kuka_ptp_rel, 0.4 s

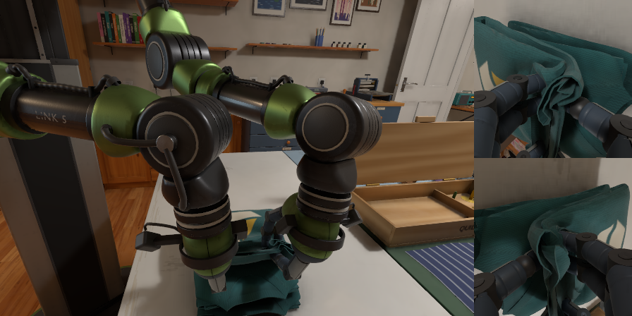R joints -32 28 58 -4 -77 -111, 518 131 74, -38 42 -83, -71 44 54, 3, tips 0 -10 143, 12 10 146, -12 10 146. L joints -1 30 56 10 -83 151, 572 214 74, -53 18 -83, 69 -48 -54, 3, tips 0 9 143, 12 -12 146, -12 -11 146. Torso joints 728. Base. Camera 740 -55 362, -65 66 -37, 70 71 3

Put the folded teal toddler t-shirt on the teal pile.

R: GRIP(0.0)
L: PTP_REL {A1 -0.14, A2 0.36, A3 -0.05, A4 -0.06, A5 -0.48, A6 -0.26}
L: GRIP(15.2)
L: SET_thumb({thumb_x 0.0, thumb_y 17.1, thumb_z 5.5})
L: SET_index({index_x 0.0, index_y -14.2, index_z 4.6})
L: SET_middle({middle_x 0.0, middle_y -12.8, middle_z 3.8})
